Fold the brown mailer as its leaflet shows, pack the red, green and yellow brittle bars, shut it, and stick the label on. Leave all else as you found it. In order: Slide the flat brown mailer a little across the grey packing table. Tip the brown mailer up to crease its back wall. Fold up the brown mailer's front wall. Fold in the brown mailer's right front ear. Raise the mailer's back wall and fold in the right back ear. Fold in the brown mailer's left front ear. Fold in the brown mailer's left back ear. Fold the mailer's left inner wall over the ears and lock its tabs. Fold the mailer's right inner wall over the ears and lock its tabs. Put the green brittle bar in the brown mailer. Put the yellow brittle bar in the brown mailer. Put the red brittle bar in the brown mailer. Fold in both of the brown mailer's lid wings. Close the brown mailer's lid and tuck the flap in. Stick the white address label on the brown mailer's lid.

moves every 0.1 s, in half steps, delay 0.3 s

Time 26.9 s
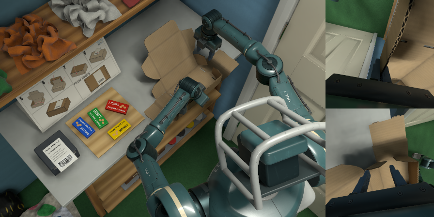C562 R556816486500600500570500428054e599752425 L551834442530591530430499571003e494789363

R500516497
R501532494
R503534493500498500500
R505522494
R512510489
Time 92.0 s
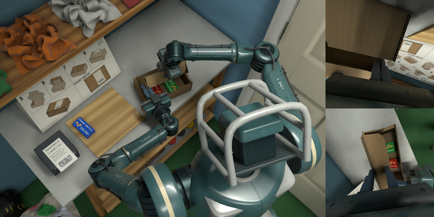C562 R513803454487595527542530415029e596750436 L492815446452510587413502451002e461803350

R498506504500502500490
R497506507
hold
hold
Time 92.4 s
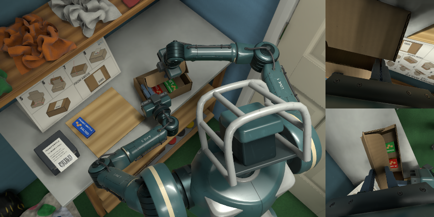C562 R513803455486595528542531415029e596750436 L492815446452510587413502451002e461803350

hold
R500506500 L499496496504502499510
R500504500498502501497 L498496487504502499512
R500502500 L517494454
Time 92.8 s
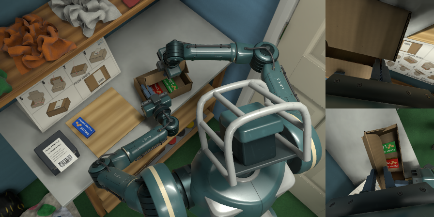C562 R513803455487595528542531415022e595750436 L493815446451510587413502451002e461803350

R500504500501502502500 L537494420500502503525e495514469
R505516494515502507500 L523496401492502513500e481506459
R510526486526502513500 L484498398484500529500e461492449
R512534482532500517500 L449504397475498545500e441474437
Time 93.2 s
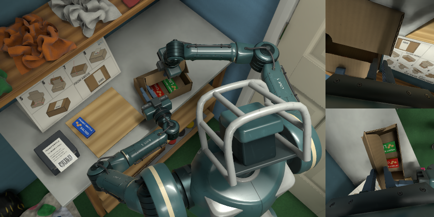C562 R513803455486595528541532415022e595750436 L496813437452509587412502452023e460804346

R510536483533500519500 L428504399470498555500e432458428
R510538486533500519500 L417504400467498557500e432448421
R510538486533500519500 L416504398466498559500e434440414
R507538490533502519500 L414504399467498560500e442434411
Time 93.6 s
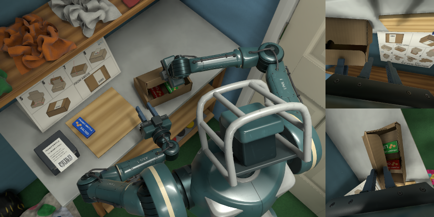C562 R514808452476584548536554424021e602753437 L488813416450508586416470454036e449799334

R506536491528500515500 L414506399468498559500e451428407
R504528492499494496500 L413510405471498552500e463424406
R504518492469490478509 L414514409473498548500e474422408
R504510492453494472500 L412516410474498546500e483420414
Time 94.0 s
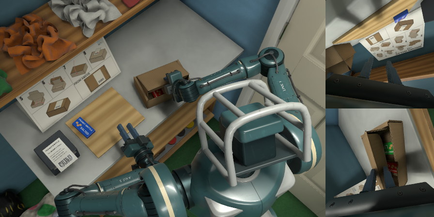C562 R516814449467569565528573437021e604758437 L473813397447507584434434464036e439789320

R506508488452498473519 L413518412475498545500
R507506483457500477500 L411518416477498543500
R511506480463500479521 L414518416477498541500
R509516481476500487500 L412518413476498542500
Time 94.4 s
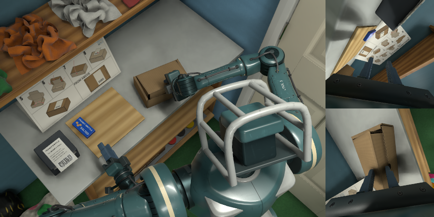C562 R517817447477587543541549423040e603756437 L452816376444504583466408481036e433769297

R508528487489500495511 L419516420477498541500
R506536491 L448510451486500525500
R505534494 L480504482494500509500
R504526495
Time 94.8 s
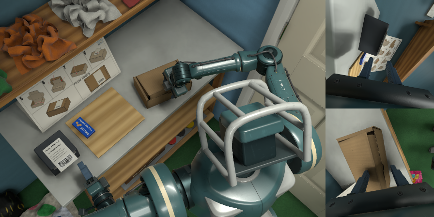C562 R519820443485595527545531416063e601757437 L435819358443500582496400498036e434756286

R502518499
hold
R502500499500500500500
R502472496e502476503
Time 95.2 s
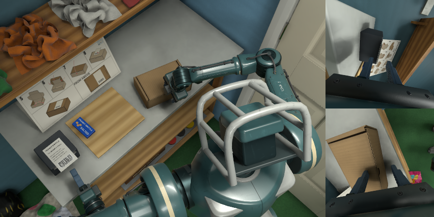C562 R519825443485595527545531416063e601759436 L432820356443500582500400501036e435755285

R505442497499500498460e508466504
R507434517494500502460e518468505
R513452540486498505460
R519470565479498508460
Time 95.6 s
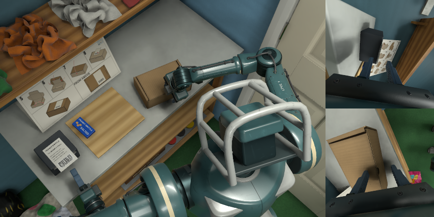C562 R520820442485595527546531416062e602756437 L432820356443500582500400500036e435755285

R519476579477496509460
R521482585475496510465
R520484584475498510500
R522482587474498508500
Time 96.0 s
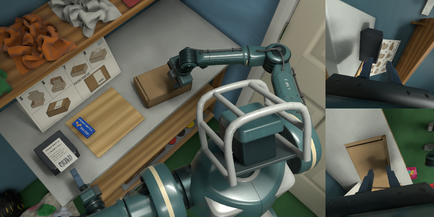C562 R523812454480597514546521414026e609754438 L432820356443500582500400500036e435755285

R523480584476496507500
R519482579479496508500
R518484571481498508500
R514488554485498506500
